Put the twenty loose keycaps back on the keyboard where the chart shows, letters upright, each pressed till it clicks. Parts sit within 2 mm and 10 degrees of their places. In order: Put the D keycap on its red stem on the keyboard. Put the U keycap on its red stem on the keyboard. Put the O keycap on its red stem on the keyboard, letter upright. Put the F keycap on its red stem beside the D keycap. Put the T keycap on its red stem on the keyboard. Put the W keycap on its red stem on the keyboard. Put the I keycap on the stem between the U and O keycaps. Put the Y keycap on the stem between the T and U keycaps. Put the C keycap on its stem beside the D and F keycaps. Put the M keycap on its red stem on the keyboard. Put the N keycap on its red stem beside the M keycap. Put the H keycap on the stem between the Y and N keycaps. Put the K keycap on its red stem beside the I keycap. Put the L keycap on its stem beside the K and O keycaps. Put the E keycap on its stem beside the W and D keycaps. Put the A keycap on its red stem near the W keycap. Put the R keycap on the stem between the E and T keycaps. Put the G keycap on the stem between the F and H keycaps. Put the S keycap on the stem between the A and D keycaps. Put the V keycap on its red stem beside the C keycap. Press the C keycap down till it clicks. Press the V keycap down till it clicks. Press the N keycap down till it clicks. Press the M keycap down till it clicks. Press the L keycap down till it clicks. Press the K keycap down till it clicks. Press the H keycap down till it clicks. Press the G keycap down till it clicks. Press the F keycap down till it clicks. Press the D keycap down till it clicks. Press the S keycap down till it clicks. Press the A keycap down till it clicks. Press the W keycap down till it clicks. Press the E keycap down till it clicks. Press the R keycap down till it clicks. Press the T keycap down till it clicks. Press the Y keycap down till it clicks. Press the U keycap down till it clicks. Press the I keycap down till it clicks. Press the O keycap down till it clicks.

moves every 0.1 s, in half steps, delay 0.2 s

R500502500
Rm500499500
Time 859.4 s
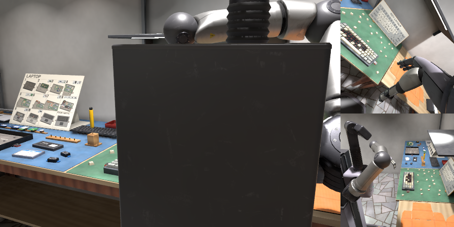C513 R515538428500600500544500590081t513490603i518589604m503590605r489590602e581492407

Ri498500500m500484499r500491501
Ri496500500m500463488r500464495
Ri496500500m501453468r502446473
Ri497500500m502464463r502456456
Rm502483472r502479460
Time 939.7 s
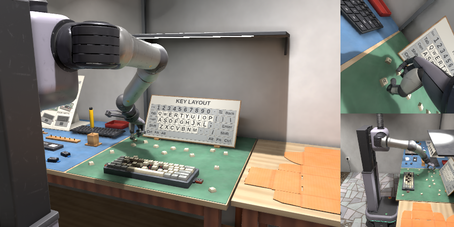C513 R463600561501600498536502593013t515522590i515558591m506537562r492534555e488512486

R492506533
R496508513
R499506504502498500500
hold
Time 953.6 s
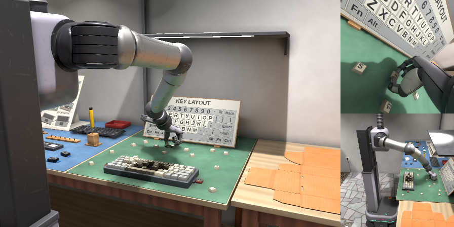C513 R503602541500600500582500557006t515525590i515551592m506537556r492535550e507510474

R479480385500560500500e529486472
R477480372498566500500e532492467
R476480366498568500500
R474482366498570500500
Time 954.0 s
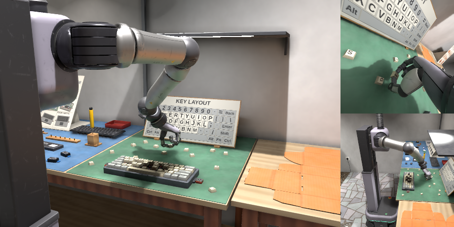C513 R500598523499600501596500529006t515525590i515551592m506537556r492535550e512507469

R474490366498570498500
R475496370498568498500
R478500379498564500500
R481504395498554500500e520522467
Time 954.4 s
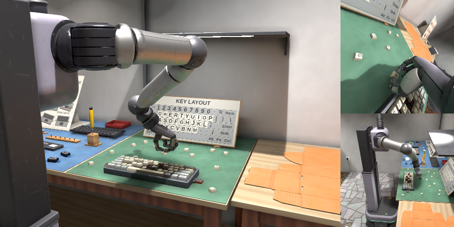C513 R496596501500600501600500490006t515525591i515550592m506537556r492535550e517507464

R483508418498542500500
R489512445498528500500
R493512470
R496512489
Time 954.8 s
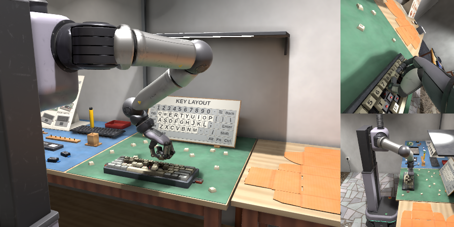C513 R493597487500600501594500465006t515525591i515550592m506537556r492535550e519511459

hold
hold
R498502500
hold
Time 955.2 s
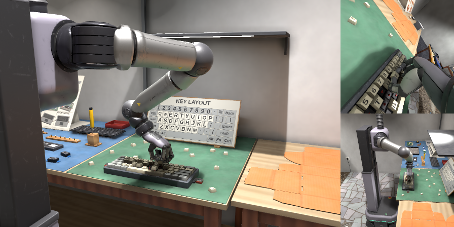C513 R493598485500600500593500462006t515525591i515550592m506537556r492535550e519512459

hold
R498504500500504500500
R498508498
R496510497500504500500
R498510498
R498508500
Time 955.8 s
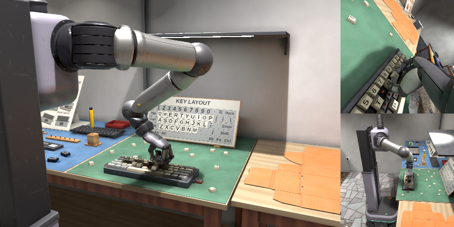C513 R493599485500600500592500461006t515525591i515550592m506537556r492535550e519512459

Ri500498499
Rt500501500i500499500
Rt500499500i500501500
R498502500t500497500i500502500
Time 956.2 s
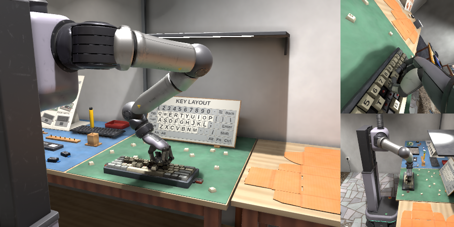C513 R493599485500600500592500460006t515525591i515551592m506537556r492535550e519513459

Rt500496501i500503500
Rt500498500i500503500
Rt500501500i500503500m500500503r500499503
Ri499502500m500500505r500499504
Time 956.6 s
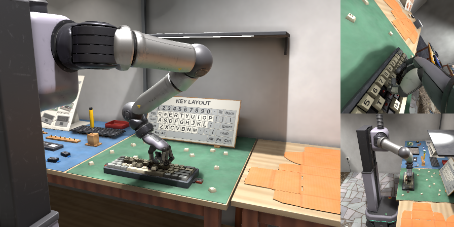C513 R493599485500600500592500460011t514521591i515553592m506537556r492535550e519513459

hold
Rm499500503r500500503
Rm499500502
hold
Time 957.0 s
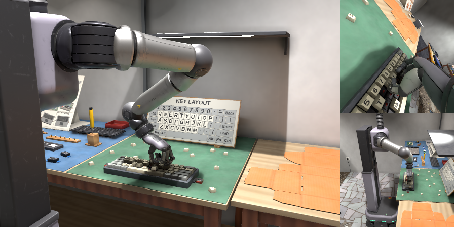C513 R493599485500600500592500460010t514523591i514555592m505536561r492534555e519513459

hold
R498496500
R500490502t500498500i500502500
R511484510500490500500
R527484521500476500500
R553488537500456500500
R574492553500438500500
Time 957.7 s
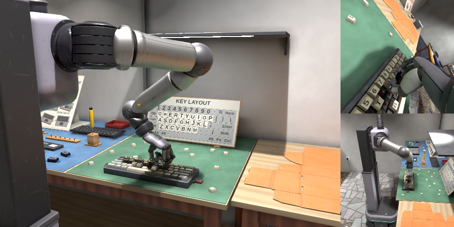C513 R494598486500600500593500463012t514522591i514557592m505536562r492534555e520510459

R594494568500420498500
R605498578500410498500
R612504584500402498500
R616510584500400500500e523478447
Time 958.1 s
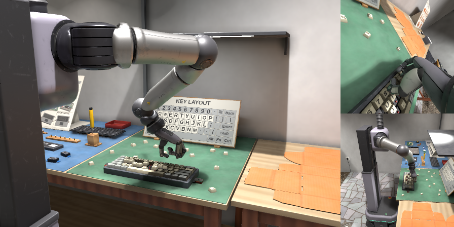C513 R507596495500600500600500498013t514522591i514557592m505536562r492534555e523504453

R618516585502400500500
R618516583502400500500
R618514583502400500500
R616510582502400500500
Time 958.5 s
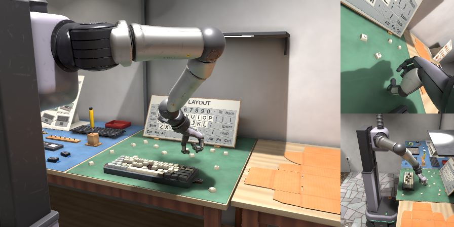C513 R523598507499600499589501545013t514522591i514557592m505536562r492534555e526501448

R610506579502406498500
R603500574504414499500
R581494562504432499500
R557492550502448498500
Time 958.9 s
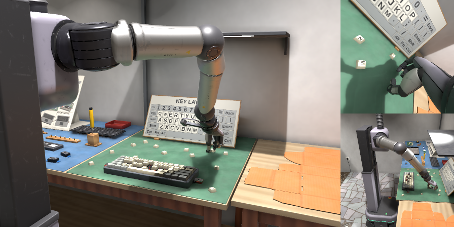C513 R543600520499600498551502586013t514522591i514557592m505536562r492534555e524500452

R527498531502470500500
R510504514
R501506504
hold
